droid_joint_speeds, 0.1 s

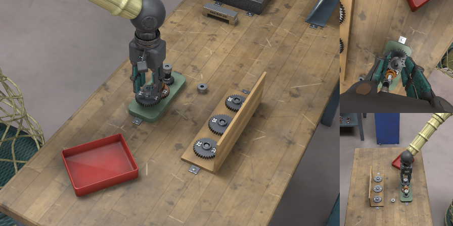R joints 143 -5 30 92 -18 -54 124, 739 78 89, 0 -1 -100, -100 -7 0, 38. Torso joints 516. Base. Camera 1271 -795 1042, -33 61 -72, 87 49 2

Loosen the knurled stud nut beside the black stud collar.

[0.00, 0.00, 0.00, 0.01, 0.00, 0.01, 0.00, 0.66, 0.000, 0.000, 0.000, 0.00]
